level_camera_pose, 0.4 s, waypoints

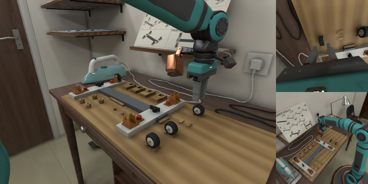R 208 231 512, 0 100 1, -74 0 -68, 32. Camera 1084, -1 38 93, 100 2 0
R552558378500600501426500432032

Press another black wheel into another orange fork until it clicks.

R553560377500600500426500432032
